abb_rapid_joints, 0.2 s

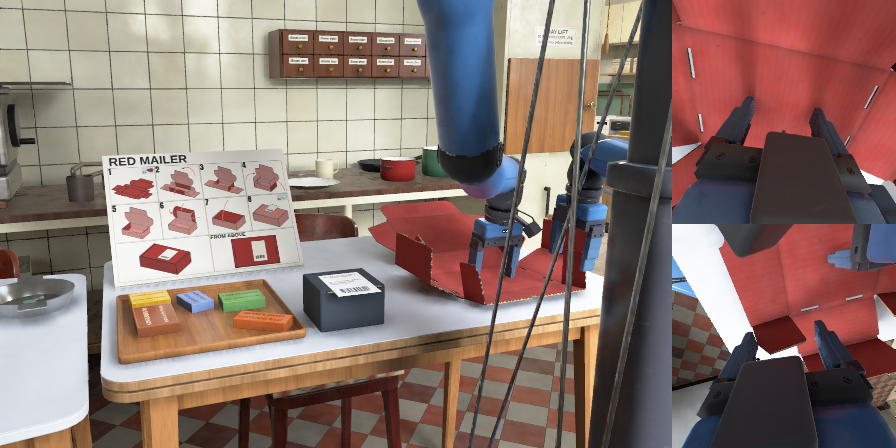R joints 1 -15 113 1 -90 -97, 368 -216 829, 14 1 -99, 98 10 14, 83. L joints -41 19 65 -6 -78 49, 456 -85 776, 14 2 -99, 11 -99 0, 81. Torso joints 736. Base. Camera -668 562 1165, 94 -25 -22, -26 -97 0
T_ROB_R: MoveAbsJ [0.8,-15.3,113.4,0.7,-90.3,-96.7], vmax, fine, tool0;
T_ROB_R: g_MoveTo 83.0;
T_ROB_L: MoveAbsJ [-41.3,18.6,65.0,-6.0,-78.4,48.6], vmax, fine, tool0;
T_ROB_L: g_MoveTo 81.2;
Set_torso [736.4];
Set_base [0.0,0.0,0.0];

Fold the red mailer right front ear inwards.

T_ROB_R: MoveAbsJ [0.4,-12.1,113.3,0.7,-93.0,-96.3], vmax, fine, tool0;
T_ROB_R: g_MoveTo 81.9;
T_ROB_L: MoveAbsJ [-41.3,19.0,62.6,-6.0,-76.5,48.9], vmax, fine, tool0;
T_ROB_L: g_MoveTo 81.5;
Set_torso [735.5];
